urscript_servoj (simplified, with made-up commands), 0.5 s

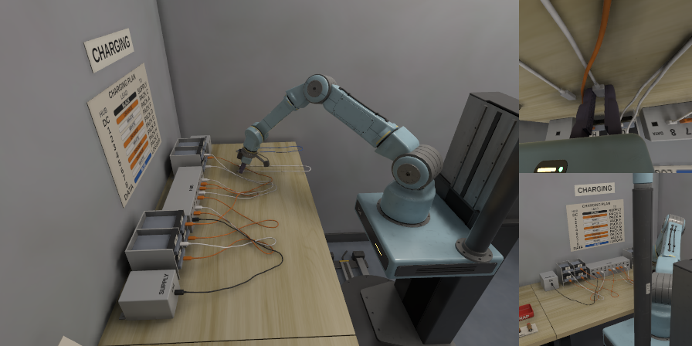R joints 49 61 20 80 -17 27 -36, 619 -372 15, 38 -2 -93, 4 100 -1, 14. Torso joints 527. Base. Camera 557 744 707, -1 -84 -54, -100 3 -2
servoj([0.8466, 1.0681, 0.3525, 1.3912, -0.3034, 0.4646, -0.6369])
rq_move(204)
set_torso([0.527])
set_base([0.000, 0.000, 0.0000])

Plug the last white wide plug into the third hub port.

servoj([0.8215, 1.0777, 0.3468, 1.3402, -0.3087, 0.5052, -0.6371])
rq_move(255)
set_base([0.000, 0.000, 0.0001])
